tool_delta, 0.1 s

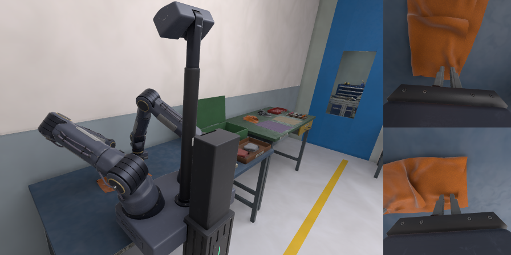R -289 686 1094, 0 100 0, 75 0 66, 14. L -418 687 966, 1 100 0, 77 -1 -64, 14. Base. Camera 1523, 2 33 94, 100 -6 0

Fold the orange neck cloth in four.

R500500514500500500500 L501500514500500500500 B500500500
